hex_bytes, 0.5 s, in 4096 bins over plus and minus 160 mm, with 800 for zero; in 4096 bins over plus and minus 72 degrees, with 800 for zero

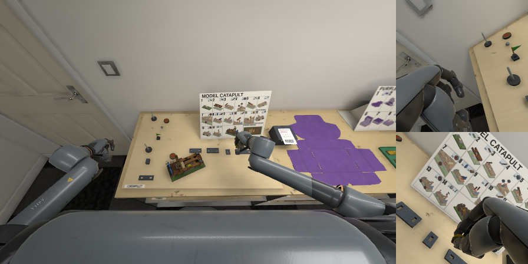R 221 642 346, 0 100 2, -10 -2 99, 0, tips 17 39 123, 24 55 125, 6 56 124, -13 42 57. L -421 590 272, 0 100 0, 27 0 -96, 10, tips 17 -28 108, 26 -65 109, 6 -44 75, -13 -40 66. Base. Head 0 56. Camera 773, 0 83 56, 100 0 0

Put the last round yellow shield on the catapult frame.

E2D7B58027E8803727FFF800800800800800800800800800800800800800800800800800800E38800800800800800800800800800800800800800800800800800
